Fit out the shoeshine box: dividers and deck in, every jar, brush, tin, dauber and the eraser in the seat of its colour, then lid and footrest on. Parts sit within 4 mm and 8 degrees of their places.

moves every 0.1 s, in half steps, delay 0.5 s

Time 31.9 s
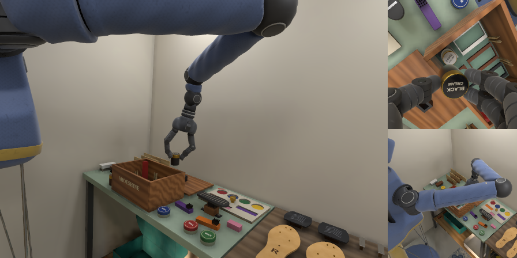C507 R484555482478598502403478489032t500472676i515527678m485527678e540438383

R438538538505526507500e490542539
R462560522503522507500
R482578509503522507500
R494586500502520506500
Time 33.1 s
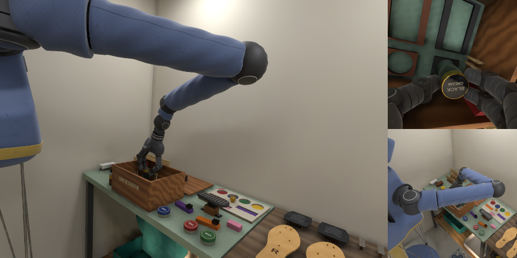C507 R450583505473594523418466546032t500472676i515527678m485527678e536465406

hold
R499502498
R499506498500502500500
R497508499
R497508499
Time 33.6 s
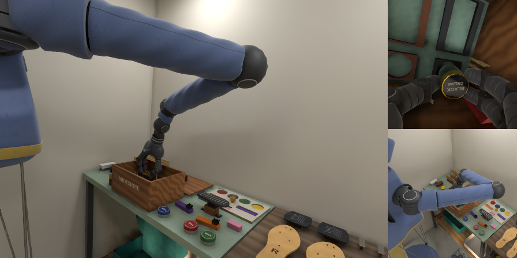C507 R450586504473593523418465546032t500472676i515527678m485527678e536467405

R497510499
R497510499
hold
R498500501
hold
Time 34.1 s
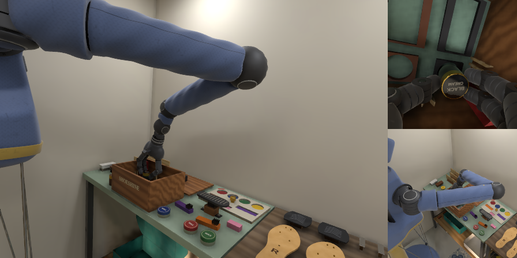C507 R450587504473593524419465547032t500472676i515527678m485527678e536468405

hold
Rm500494499
Rt500503499i500497499m500497499
Rt500499500i500501500m500501500
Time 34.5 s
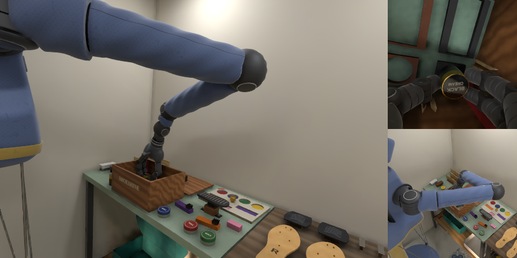C507 R450589504473593524419465547032t500472676i515527678m485527678e536470405

Rt500498500i500502500m500502500
Rt500498500i500502500m500502500
hold
hold
R497490499
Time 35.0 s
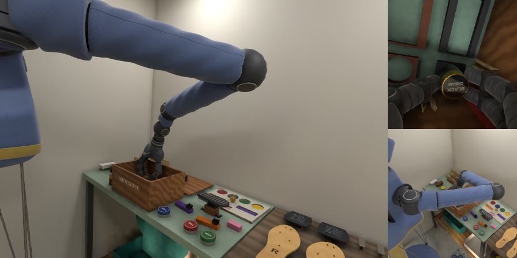C507 R450589504473593524419465547033t500472676i515527678m485527678e536470405

R498480496
R498460496501498497500
R500442494e505460491
R482424494500488494500t500499500
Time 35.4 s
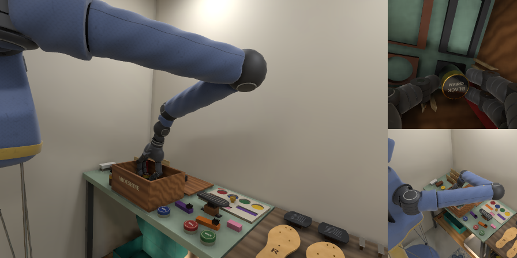C507 R450590504473593524419465547037t500470676i515529678m485530678e536470405

R462416496499474487500t500498500i500502500m500501500
R437418500499460481500t500496500i500504500m500503500
R420428500497452477500e457424595
R409444500496448476500e439426616
